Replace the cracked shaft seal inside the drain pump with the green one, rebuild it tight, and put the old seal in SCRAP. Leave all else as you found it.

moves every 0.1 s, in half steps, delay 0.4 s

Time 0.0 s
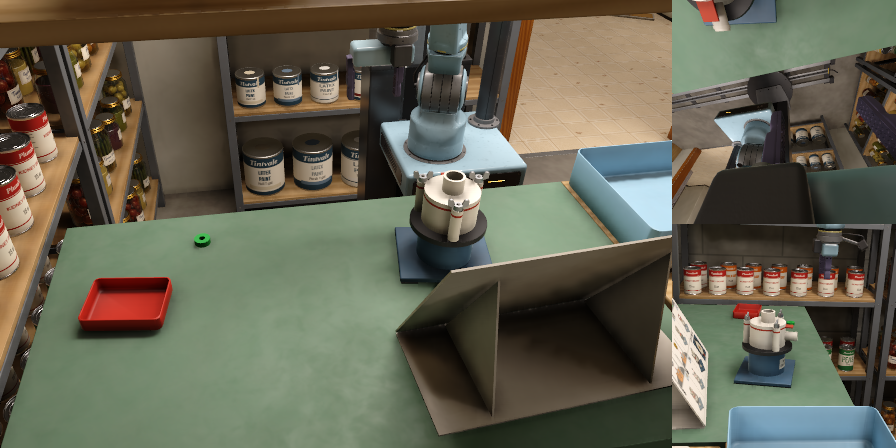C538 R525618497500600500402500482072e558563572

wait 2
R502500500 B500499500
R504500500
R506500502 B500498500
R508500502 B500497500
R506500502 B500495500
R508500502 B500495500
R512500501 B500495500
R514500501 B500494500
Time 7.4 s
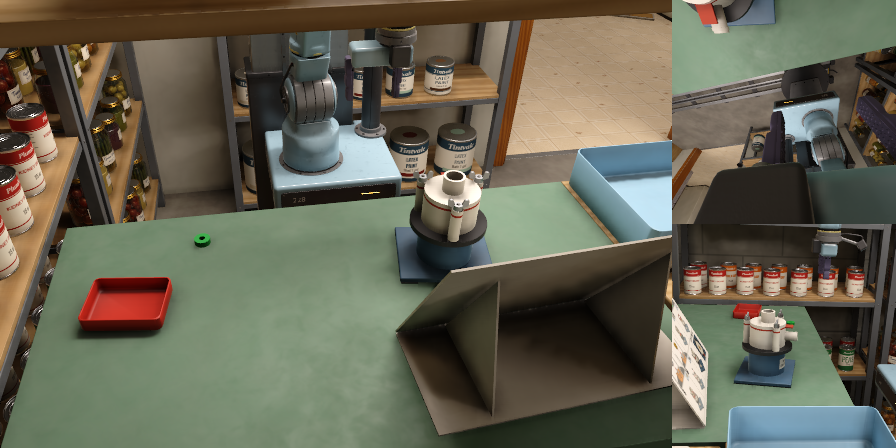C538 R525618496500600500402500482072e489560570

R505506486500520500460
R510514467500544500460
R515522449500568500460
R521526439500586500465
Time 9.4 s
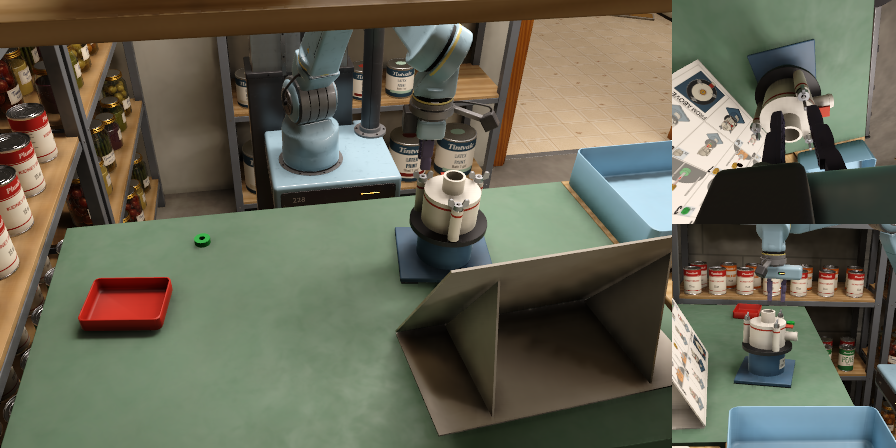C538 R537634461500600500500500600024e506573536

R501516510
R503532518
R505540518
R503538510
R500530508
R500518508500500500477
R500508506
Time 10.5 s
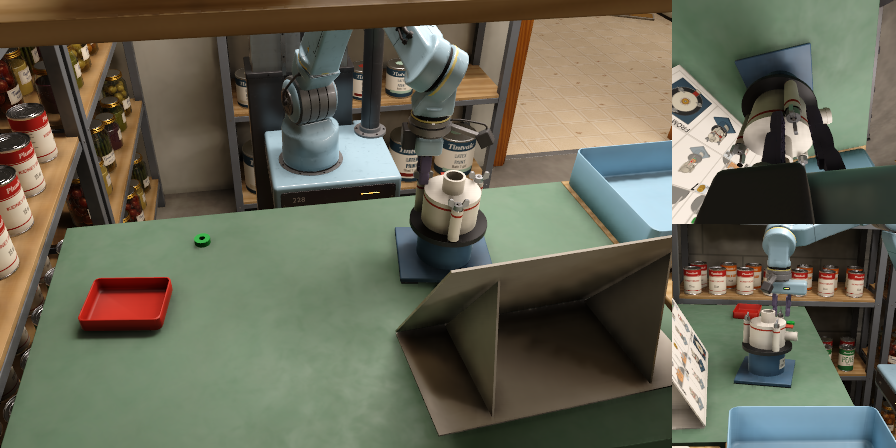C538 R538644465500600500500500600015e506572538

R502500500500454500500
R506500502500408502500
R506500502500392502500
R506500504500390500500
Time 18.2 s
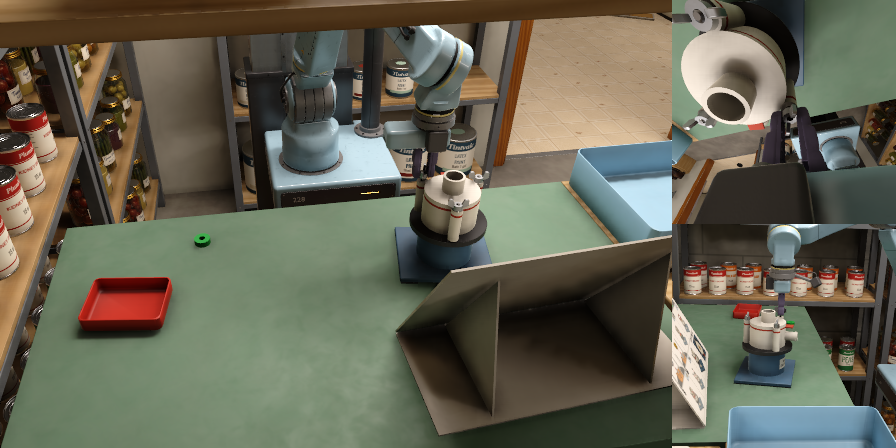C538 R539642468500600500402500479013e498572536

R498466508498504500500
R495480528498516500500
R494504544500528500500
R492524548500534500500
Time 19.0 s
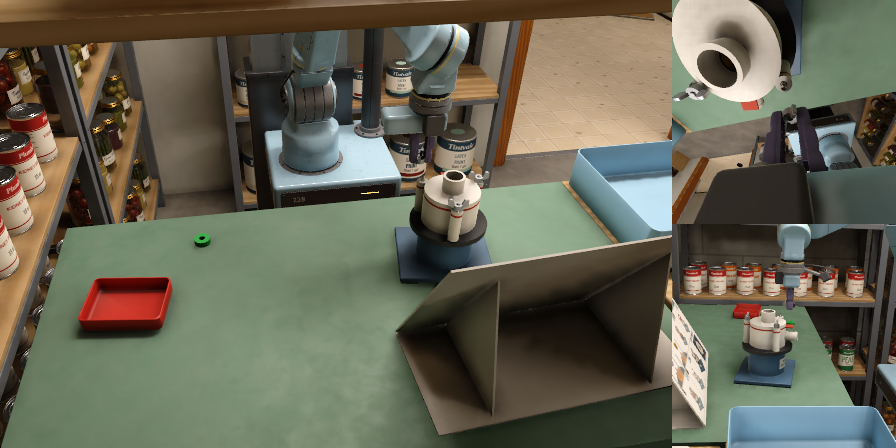C538 R538639476500600499400500493013e497568544

R493608552500566500500
R494600544500556500500
R496586534500544500500
R497564520500526500500
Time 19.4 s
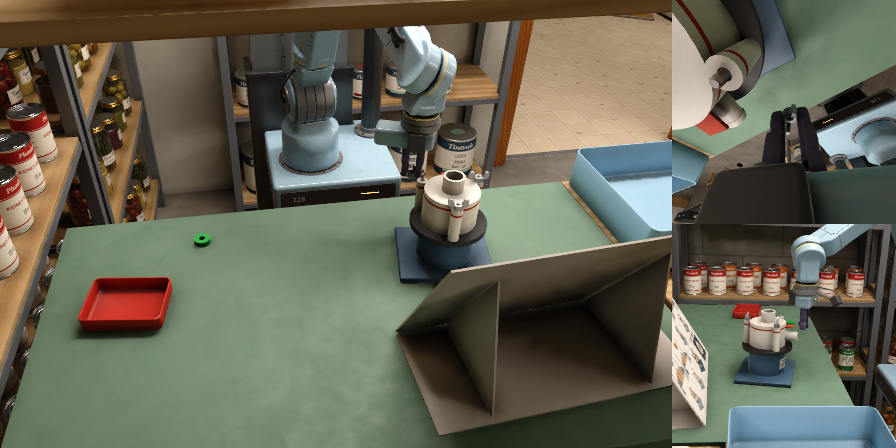C538 R536661488500600500408500540013e499567547

R498542508500512500500
R498528502
R500518500
hold
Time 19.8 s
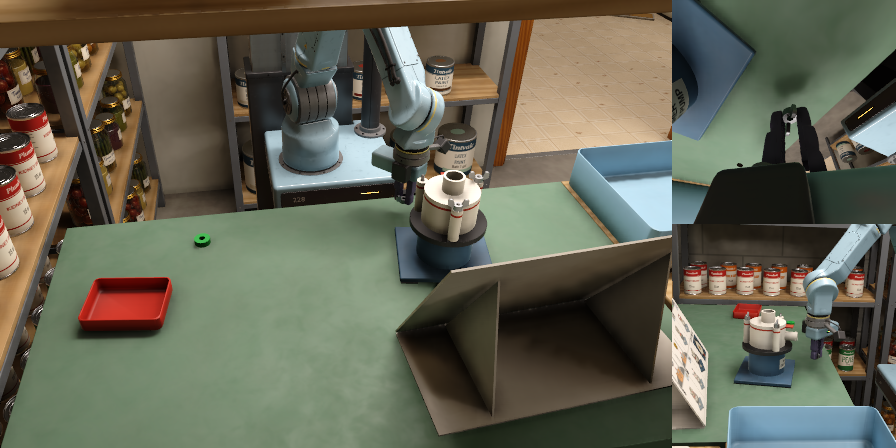C538 R535677494500600500422500563013e503569544

R500502500
hold
hold
R500500500500500500511
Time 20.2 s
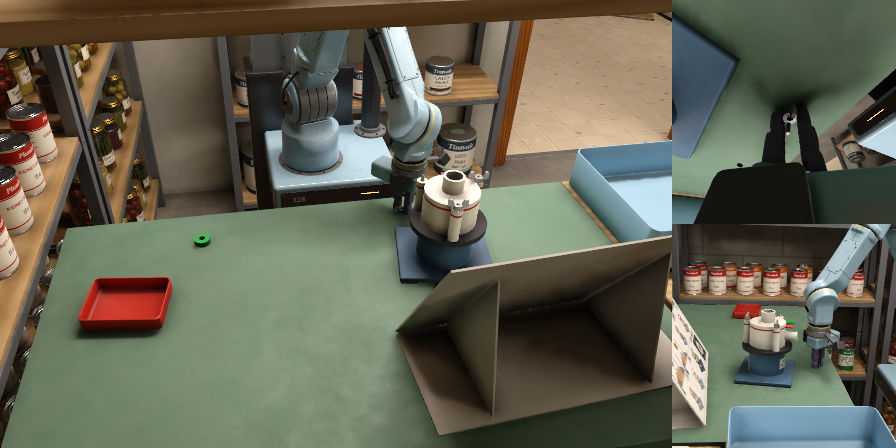C538 R535681494500600500423500564013e505570541

hold
hold
hold
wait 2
R504486496
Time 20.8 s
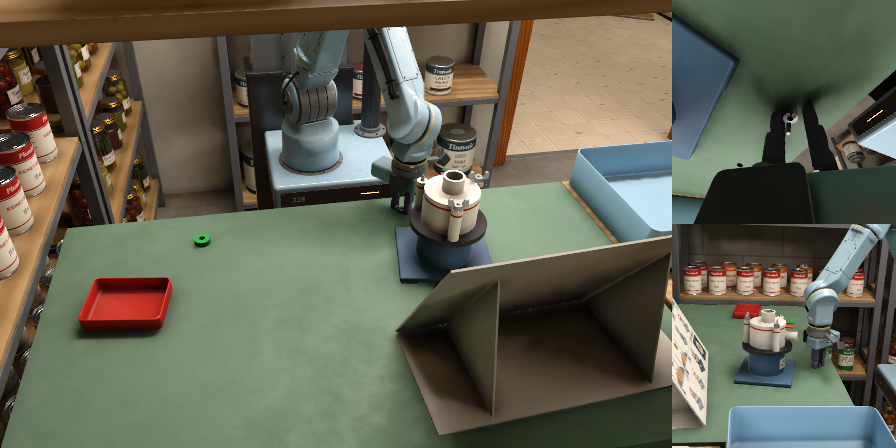C538 R535681494500600500424500564024e505570541

R510466492500504500500
R515434485500516500500
R519406477500530500500
R527386471500542500500
R532384464500550500500
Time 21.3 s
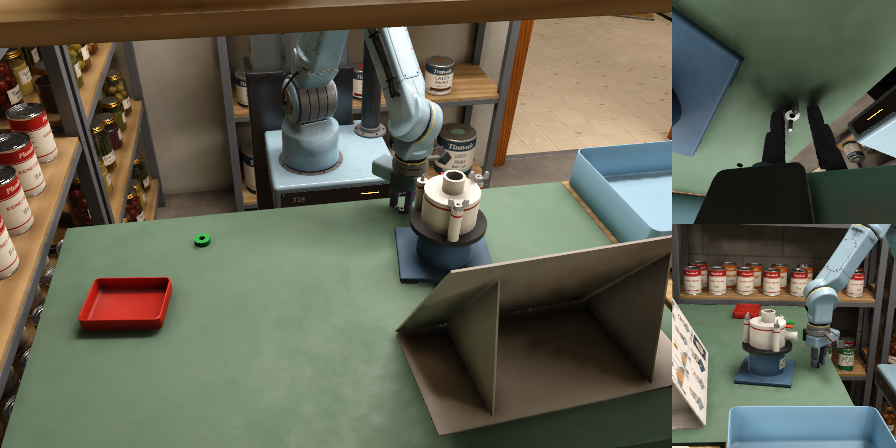C538 R537676493500600500425500567024e504570543

R534396462500548500500
R534414458500544500500
R551432439500546500500
R566446423500550500500
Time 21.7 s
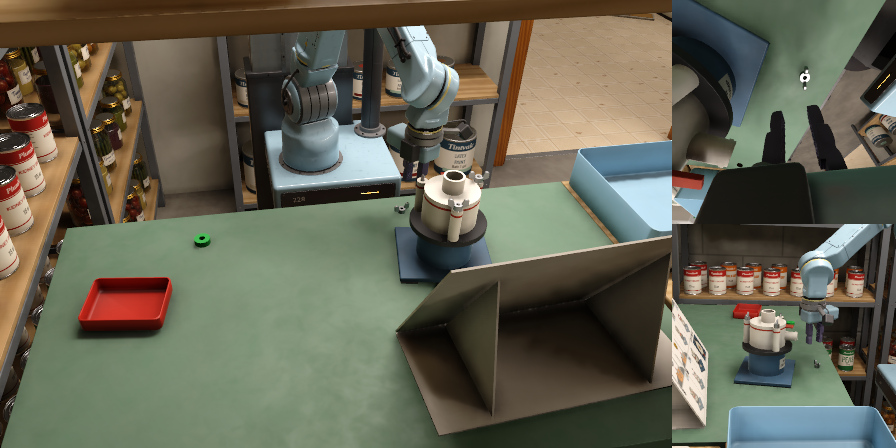C538 R543652486500600500450500587024e503567549

R568468422500548500500
R557484433498540500500
R540496454498526500500
R523500473498512500500
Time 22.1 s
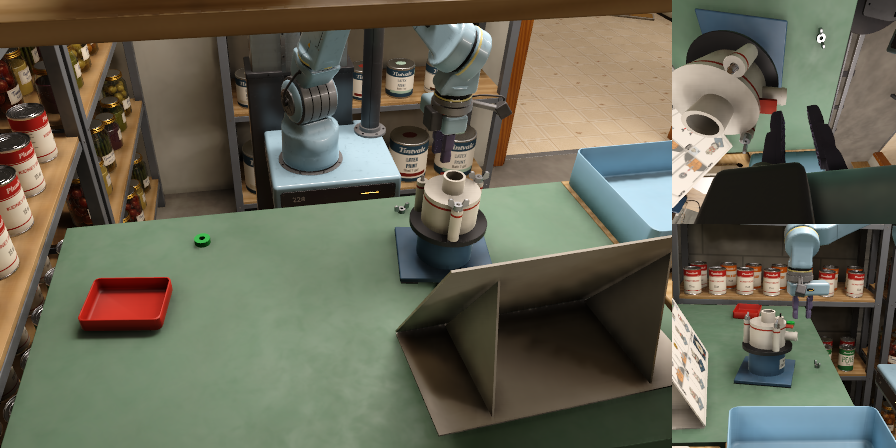C538 R552639475500600501479499598024e510571543

R509500490498504498500
hold
hold
hold
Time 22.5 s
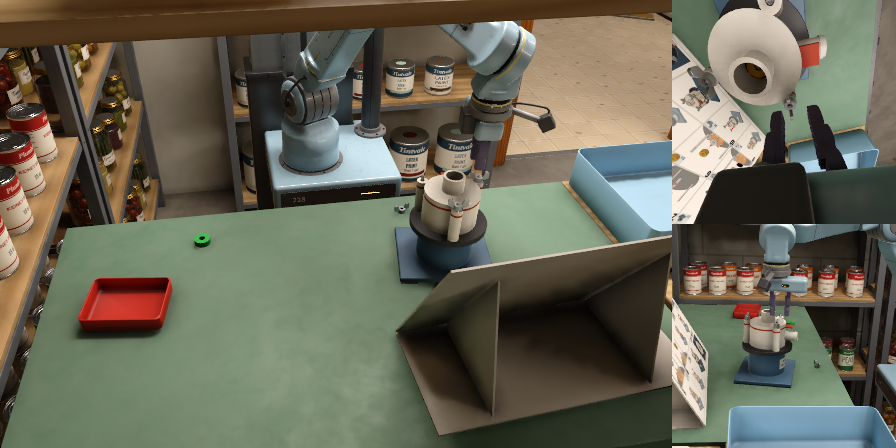C538 R562636464500600500500500600024e518579534

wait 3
R500512498e496504492
R500526498500502500500
R500532500
R500526504
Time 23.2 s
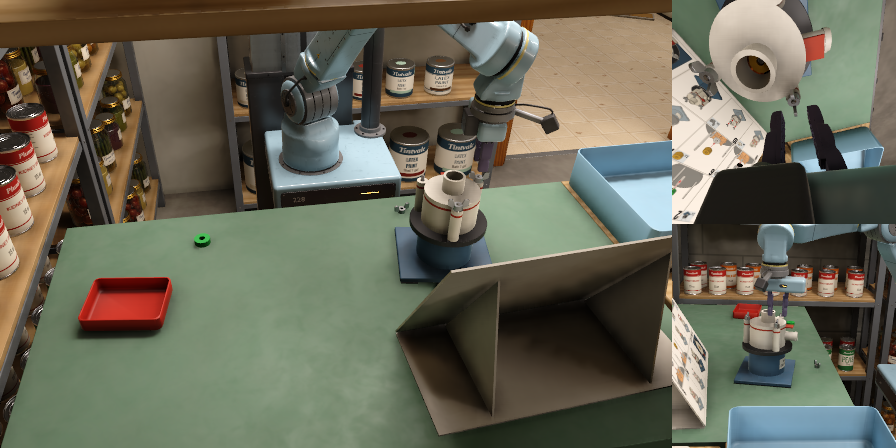C538 R562636464500600500500500600024e518579534

R500520504
R500514504502500500476
R500506504
R498502504
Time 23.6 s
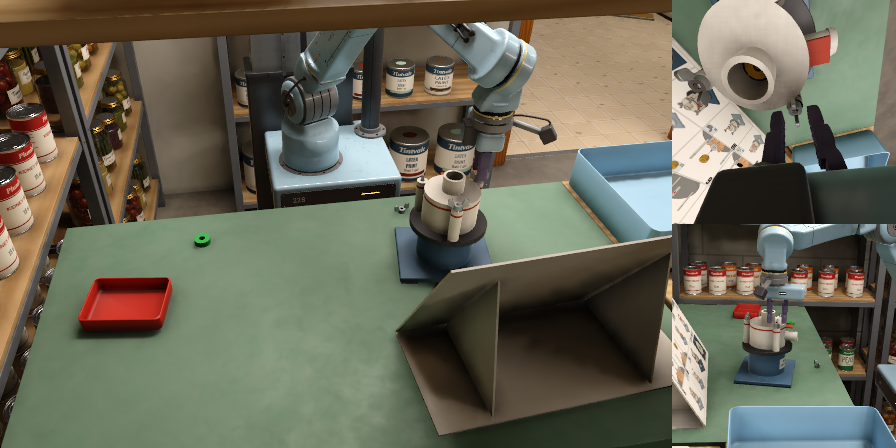C538 R562643464500600500501500600024e518580533

hold
hold
hold
R502498500500464502500
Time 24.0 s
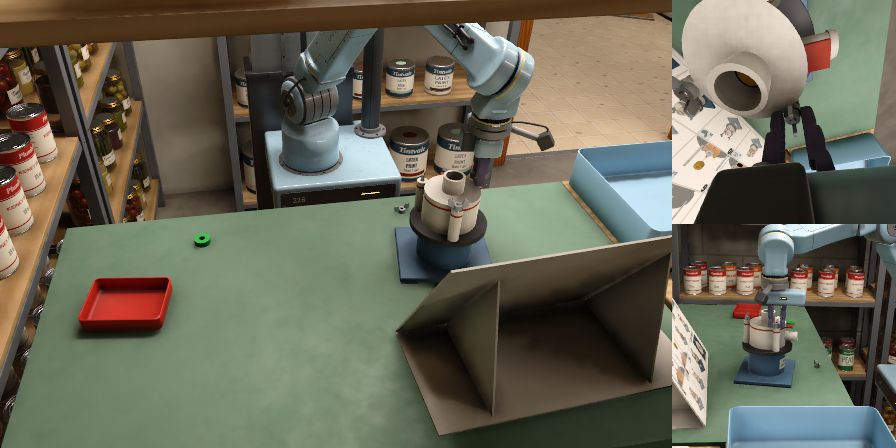C538 R562644465500600500501500600015e518580533

R504498500500426502500
R504498500500412500500
R504500502500412500500
R504500502500414500500
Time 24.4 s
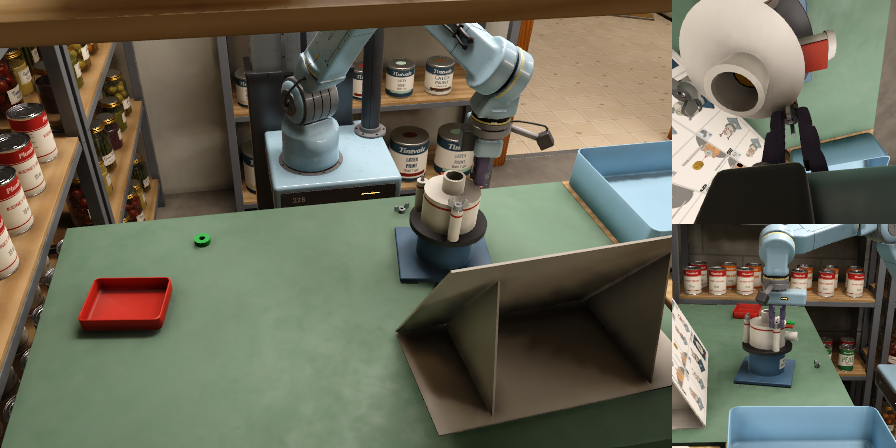C538 R562644465500600500490500600014e518580533

R502500504500418500500
R502500502500450500500
R500500500500484500500
hold
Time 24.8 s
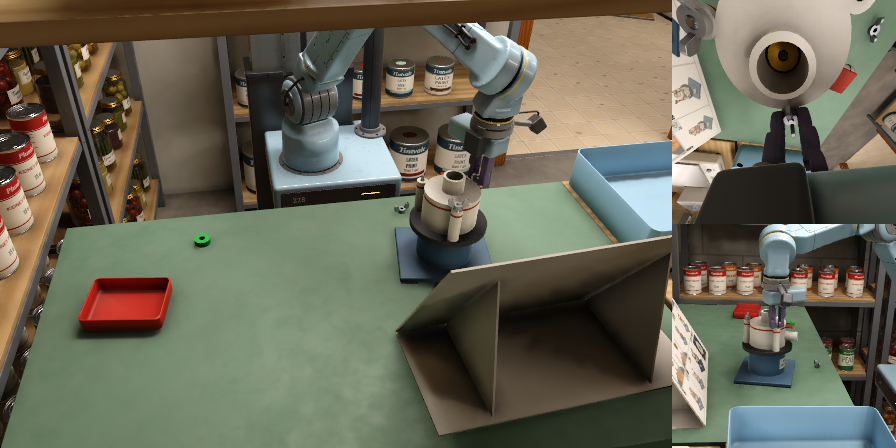C538 R563644466500600500431500572014e515580531

hold
R498500500500500500518
hold
hold
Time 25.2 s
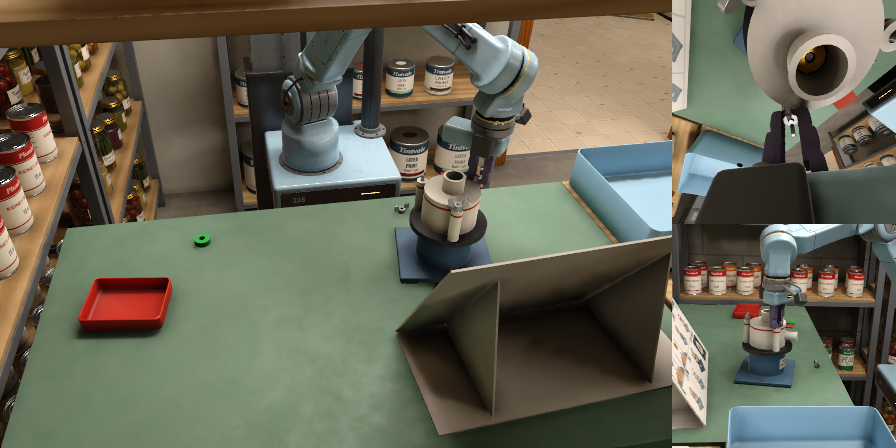C538 R563644466500600500417500555014e514580530

hold
hold
R498500500
R502498500
R506496500
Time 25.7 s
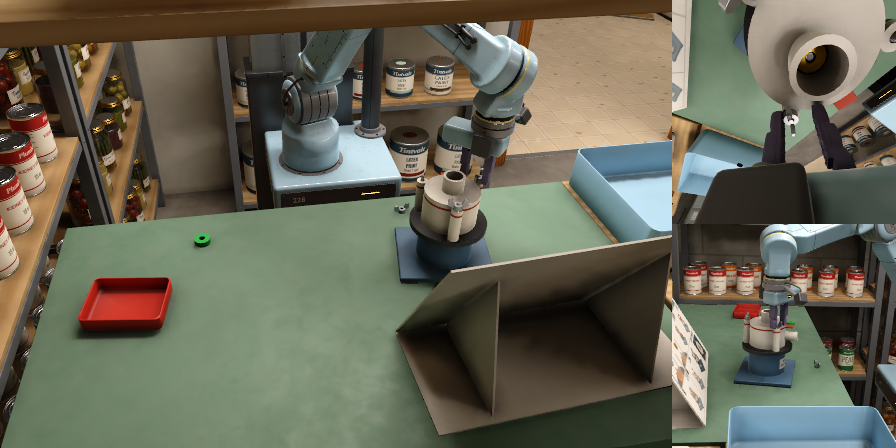C538 R563644466500600500416500555032e514580531

R509494512
R506498530
R490498537
R465500530
R454500504
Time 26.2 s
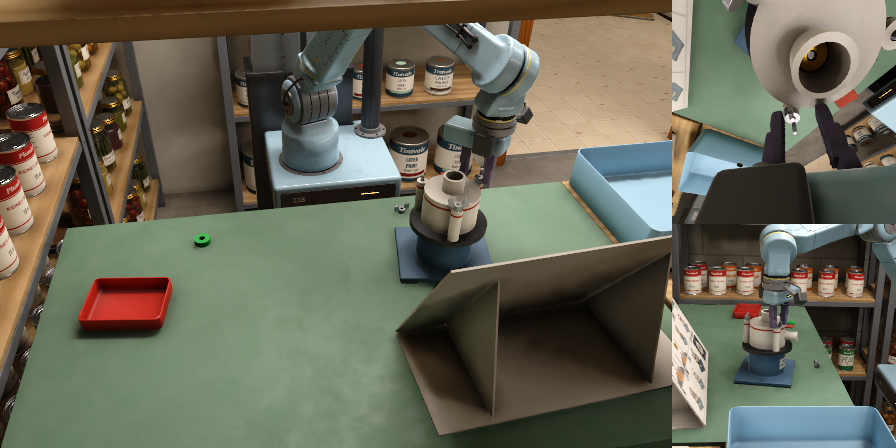C538 R564643467500600500417500555032e515580531

R461500474
R482500459
R506502452
R533502470
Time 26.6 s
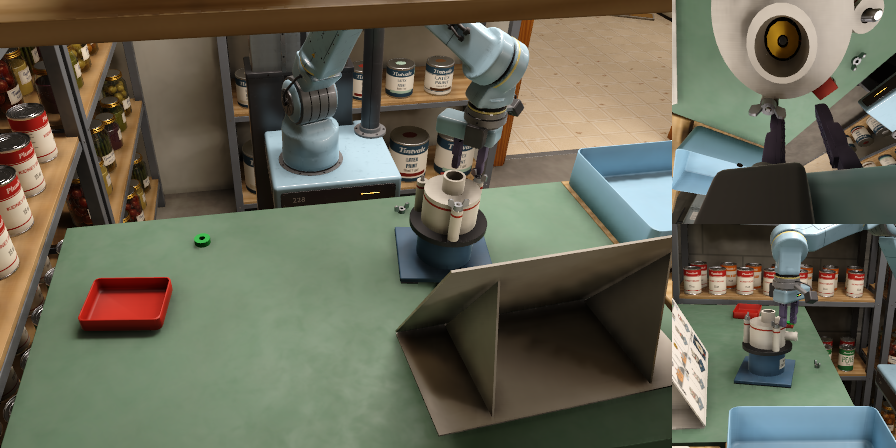C538 R559643471500600499417501555032e511575536

R544500498
R539500524
R522500543
R498500546
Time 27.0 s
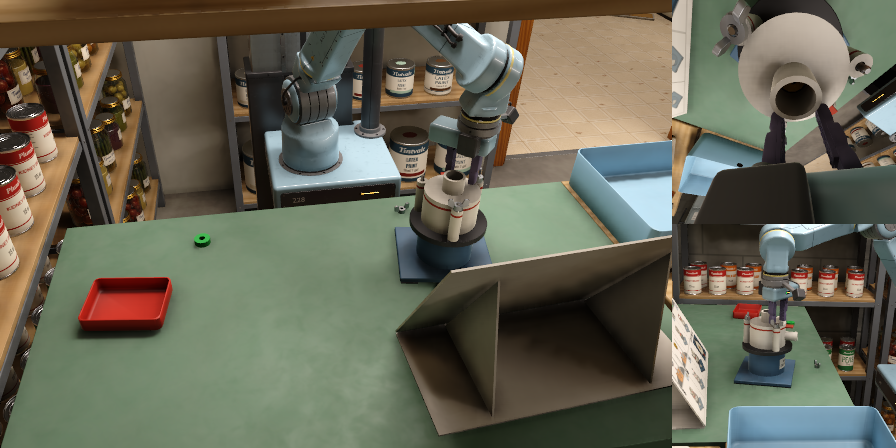C538 R559643463500600500417500555032e513580530

R470500536
R450500510
R457500476
R478500455
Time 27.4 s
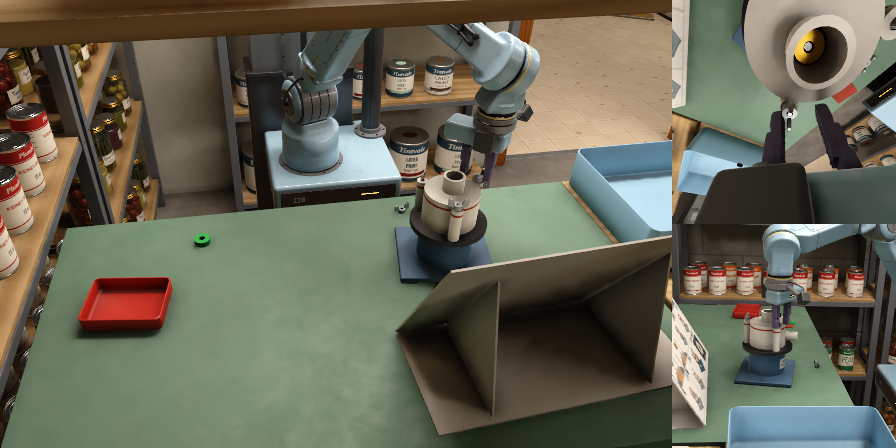C538 R564643471500600499416501555032e514578534

R504500452e508528460
R531500470e518526467
R544502496
R541502524
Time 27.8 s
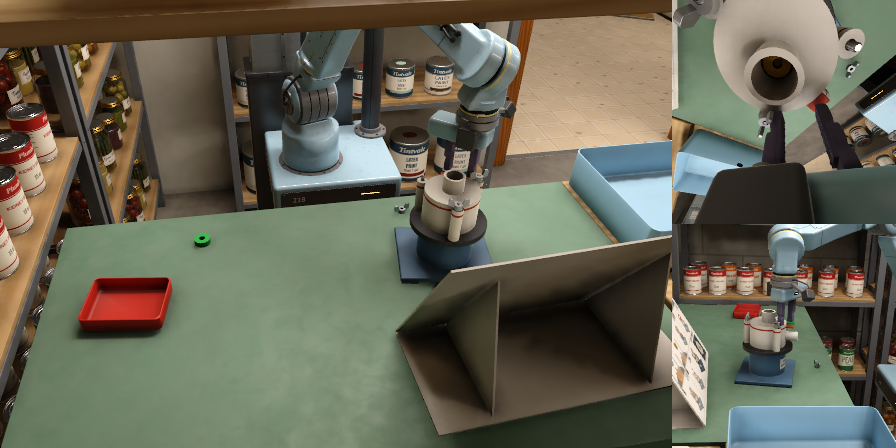C538 R557643466500600500417500555032e510577533

R522500545
R496500546
R470498534
R448500511
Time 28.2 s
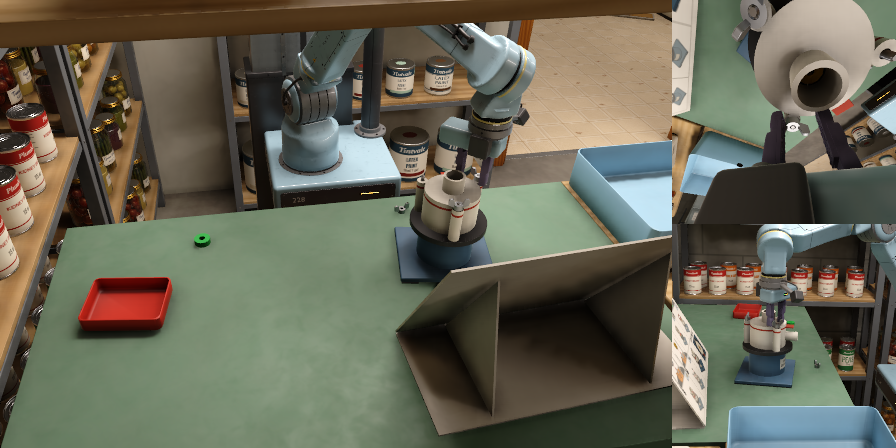C538 R563643465500600500417500555032e514580530

R443500475
R461500444
R487502435
R526502465
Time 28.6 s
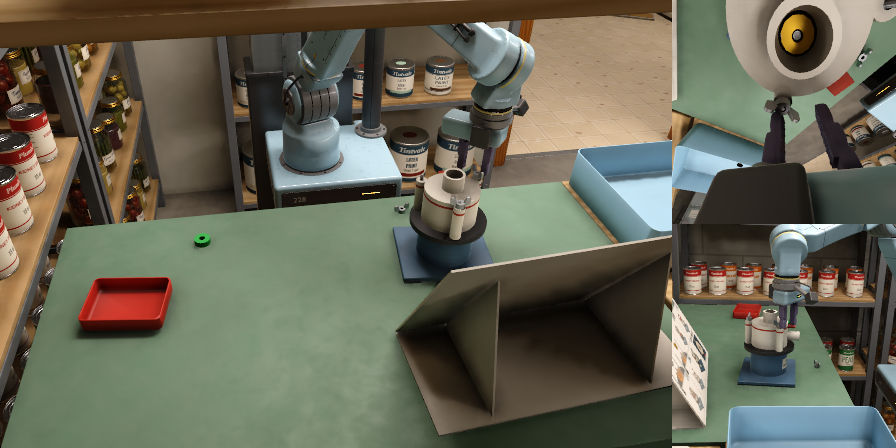C538 R562643473502600500416501554032e511575535

R548502497
R539500524
R529500551
R497498550
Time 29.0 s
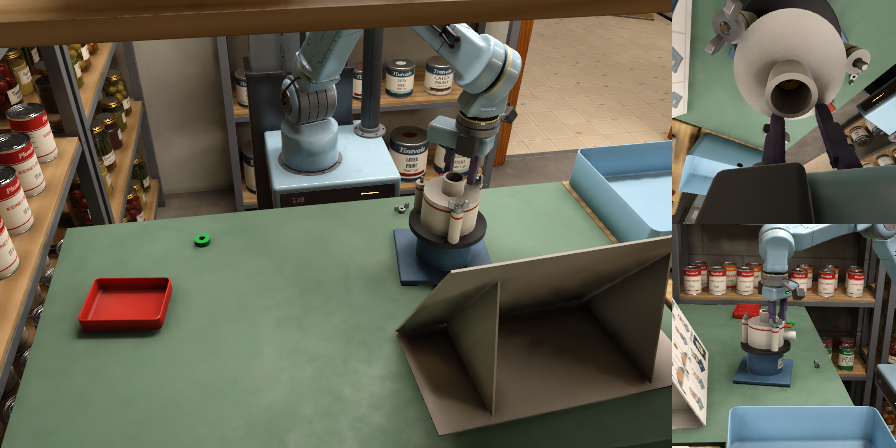C538 R559643463500600500417500555032e512580529

R468498532
R458500504502500500500
R459500476
R480502457
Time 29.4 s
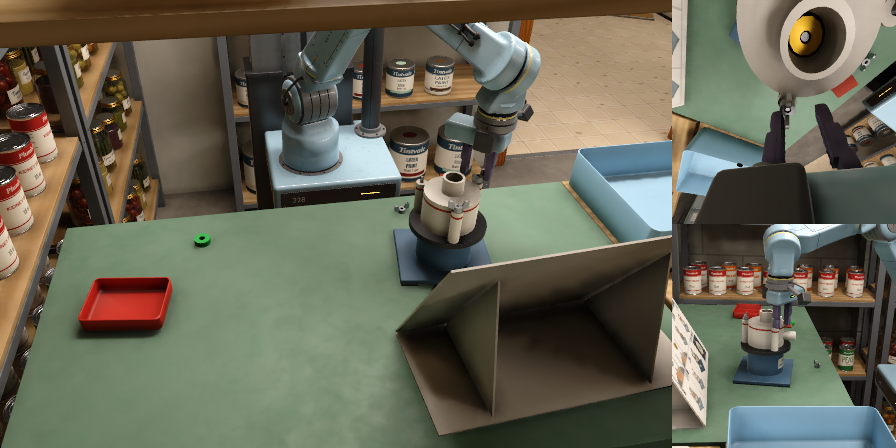C538 R564643470500600499417500555032e513577534

R504502454
R529500471
R546500498
R541500518
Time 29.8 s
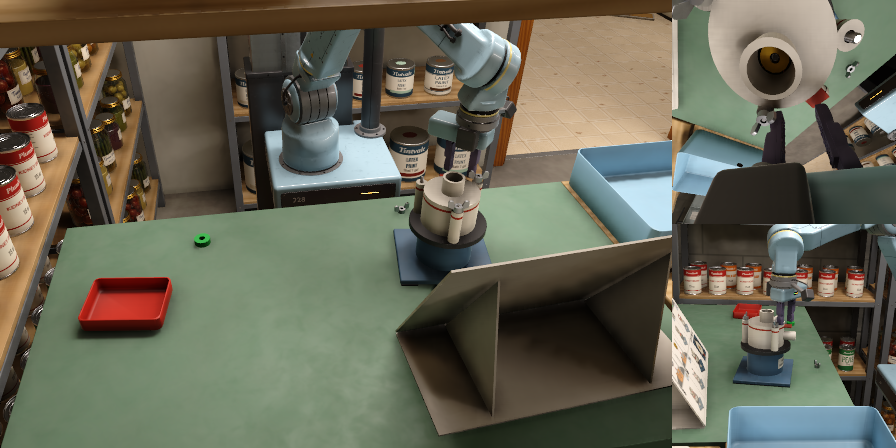C538 R557643466500600501417500555032e510577533

R533500528
R511500519500500500490
R490498499
R492498494500500500470
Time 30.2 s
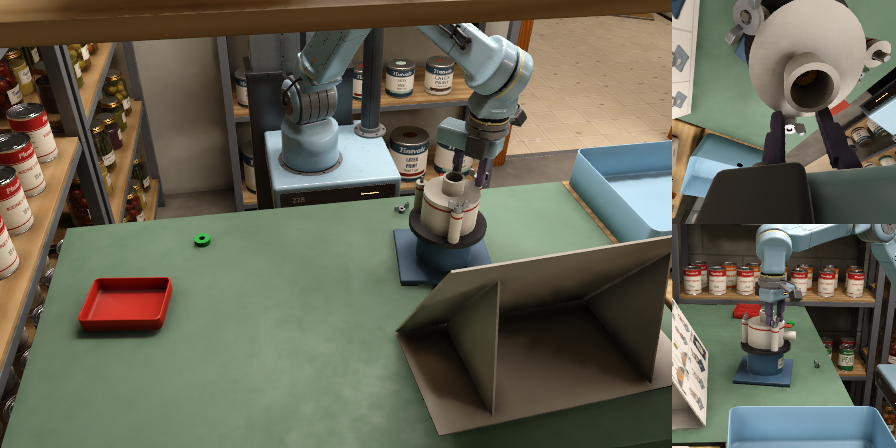C538 R563643464500600500417500555032e515580530

R496498496
hold
hold
hold
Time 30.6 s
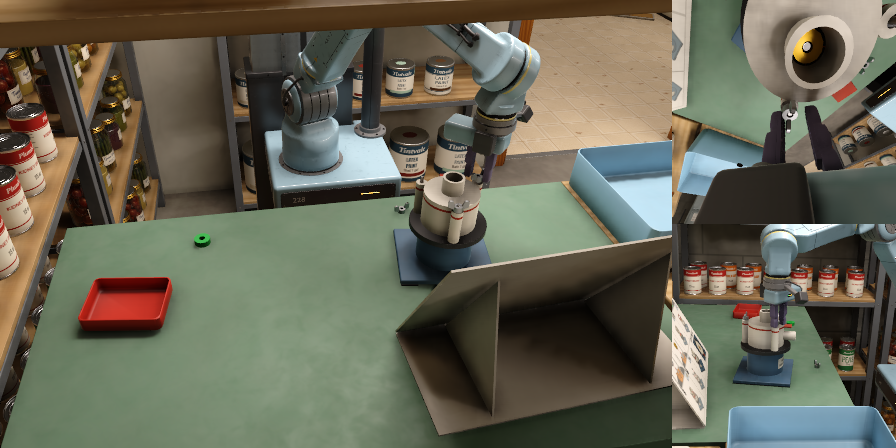C538 R563643466500600500417500555014e515580531

hold
R498500500500484500500
R500496500500456500500
R500494502500438500500
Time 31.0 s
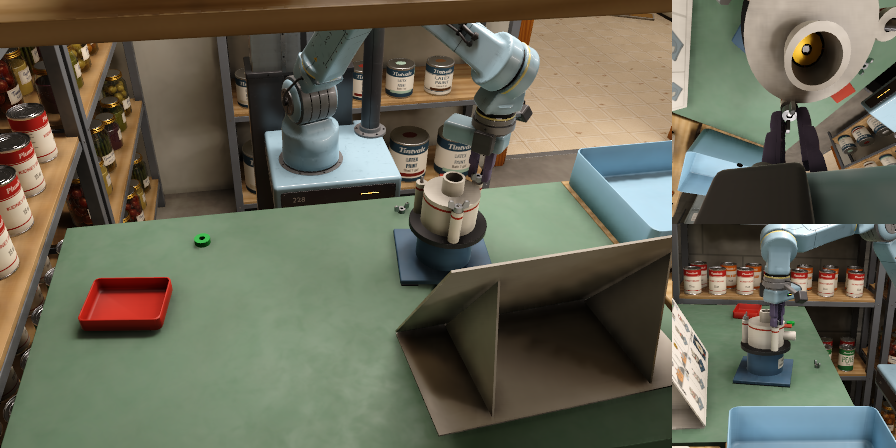C538 R563643466500600500417500555013e515580531

R500494502500432500500
R500494502500446500500
R500496500500474500500
R502498498500492500500
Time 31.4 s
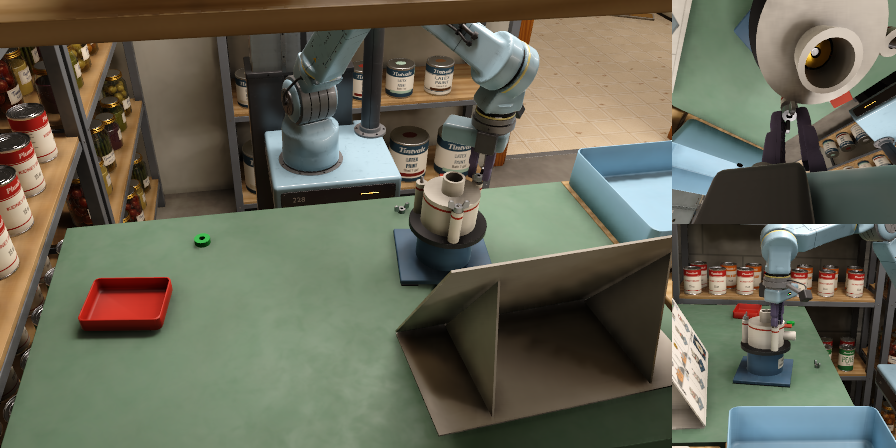C538 R563642467500600500405500530013e513579530

hold
hold
R502480500498502500500
R504466508498506500500
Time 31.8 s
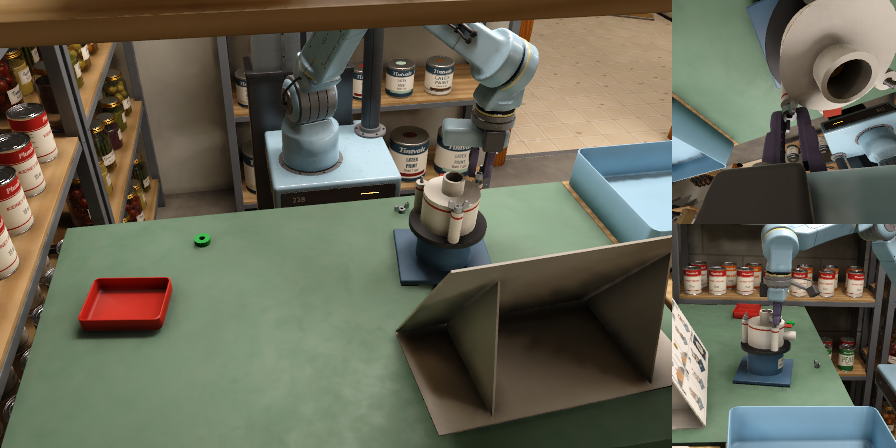C538 R563642467500600501400500506013e512579530

R509478528500514500500
R512506541500522500500
R512526543500526500500
R510540540500530500500e497490516
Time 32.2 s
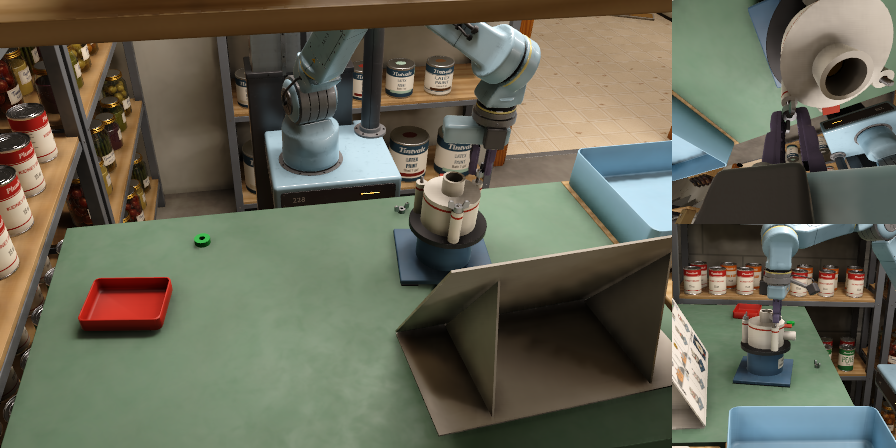C538 R564637468500600500400500509013e512579531

R512568539500538500500
R512590541500548500500
R516606547500554500500
R514610547500556500500
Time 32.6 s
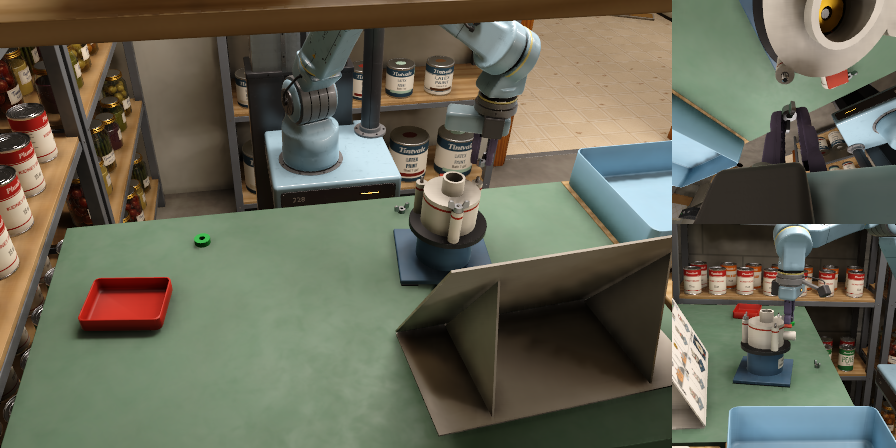C538 R566642477500600500404500527013e512576536

R512600539500548500500
R508586532500538498500
R505562518500522498500
R502542508500510500500
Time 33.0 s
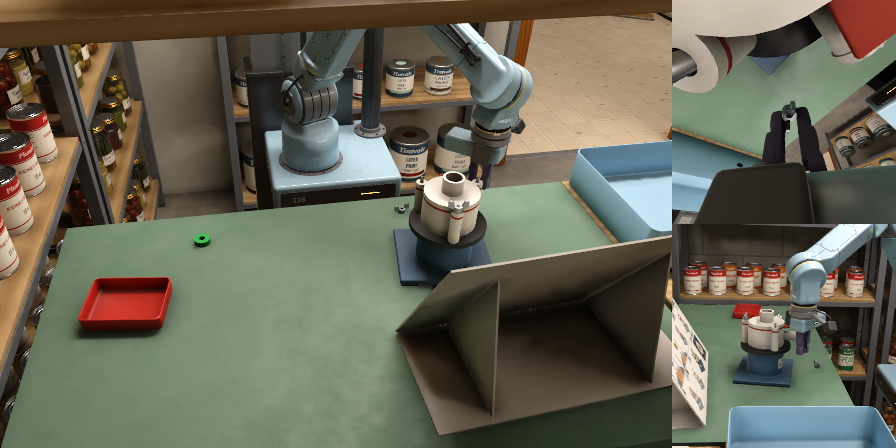C538 R569664486499600500421499561013e517577537

R500528502
R500518502
hold
R500502500
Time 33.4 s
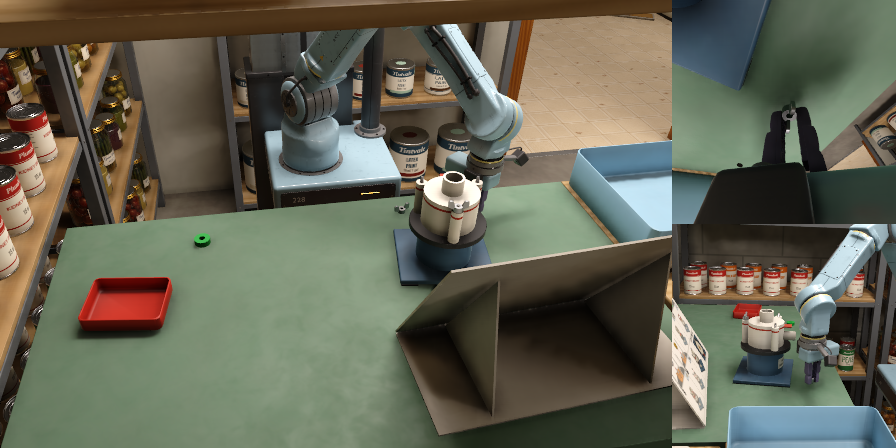C538 R571679491500600500434500575013e522580536

hold
hold
R500502500500500500511
hold
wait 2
